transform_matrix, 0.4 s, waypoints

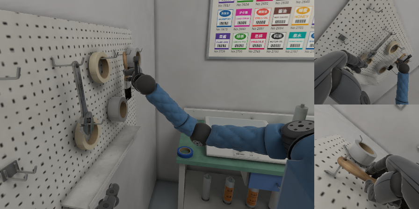R 673 -487 630, 96 -28 0, -28 -96 0, 17, tips 20 63 112, 28 95 126, 6 98 125, -12 33 67. L 389 102 542, -18 -98 -13, -98 18 -3, 96, tips 17 13 122, 29 -106 123, 6 -107 125, -18 -107 121. Camera 334 275 762, 22 -92 -33, -97 -23 -1
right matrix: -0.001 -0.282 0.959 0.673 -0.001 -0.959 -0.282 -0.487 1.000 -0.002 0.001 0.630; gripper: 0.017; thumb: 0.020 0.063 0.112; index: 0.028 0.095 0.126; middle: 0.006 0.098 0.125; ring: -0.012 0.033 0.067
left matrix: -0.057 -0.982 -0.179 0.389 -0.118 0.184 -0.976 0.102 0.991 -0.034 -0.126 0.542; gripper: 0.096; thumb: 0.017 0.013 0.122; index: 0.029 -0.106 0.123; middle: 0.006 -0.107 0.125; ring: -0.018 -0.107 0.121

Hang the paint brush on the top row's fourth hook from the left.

right matrix: -0.001 -0.282 0.959 0.673 0.002 -0.959 -0.282 -0.487 1.000 0.001 0.002 0.629; gripper: 0.019; thumb: 0.020 0.047 0.119; index: 0.027 0.092 0.127; middle: 0.006 0.096 0.125
left matrix: -0.058 -0.982 -0.178 0.389 -0.117 0.184 -0.976 0.102 0.991 -0.035 -0.126 0.542
